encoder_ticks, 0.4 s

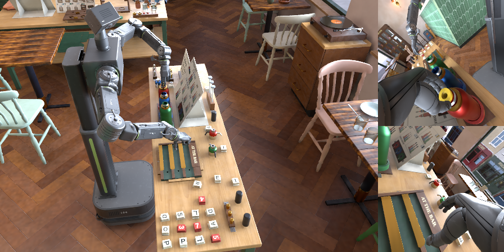R joints 68 88 -100 117 68 -25 8, 411 -341 150, 0 1 -100, 87 49 1, 62, tips 13 2 105, 20 77 105, 5 77 105, -8 34 55, -18 33 50. L joints 76 71 -96 126 102 -51 -46, 352 179 207, -4 3 -100, 1 100 3, 23, tips 13 -19 105, 20 -54 106, 5 -53 105, -9 -35 47, -18 -35 43. Torso joints 811. Base. Camera 308 -1495 1312, 9 74 -66, 99 -13 -1
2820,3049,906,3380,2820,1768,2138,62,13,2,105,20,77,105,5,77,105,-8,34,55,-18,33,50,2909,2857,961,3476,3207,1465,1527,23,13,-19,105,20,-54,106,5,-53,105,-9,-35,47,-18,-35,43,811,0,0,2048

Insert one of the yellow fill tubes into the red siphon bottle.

2821,3049,907,3380,2820,1767,2138,63,13,2,105,20,77,105,5,77,105,-8,34,54,-18,33,50,2908,2857,960,3474,3206,1465,1526,26,12,-17,105,20,-55,106,5,-54,104,-9,-36,47,-18,-35,43,810,0,0,2048
